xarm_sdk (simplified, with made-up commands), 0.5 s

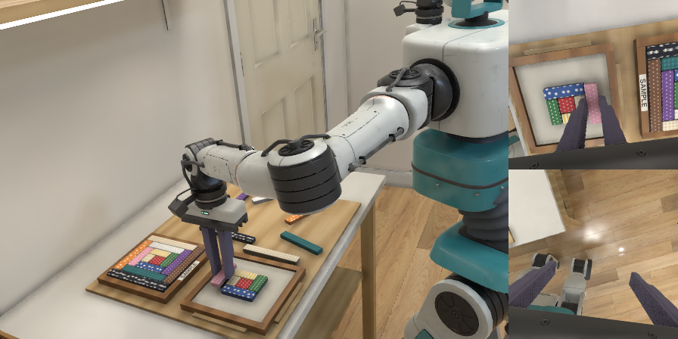R 315 -197 251, 0 0 -100, 0 -100 0, 128. L 270 535 53, 0 0 -100, 91 42 0, 21. Camera -473 916 669, 75 -50 -43, -59 -80 -11
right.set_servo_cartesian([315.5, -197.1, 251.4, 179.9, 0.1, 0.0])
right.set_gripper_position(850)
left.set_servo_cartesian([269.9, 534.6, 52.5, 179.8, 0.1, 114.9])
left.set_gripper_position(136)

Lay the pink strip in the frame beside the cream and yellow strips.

left.set_servo_cartesian([269.6, 535.5, 43.2, 179.8, 0.1, 114.9])
left.set_gripper_position(236)
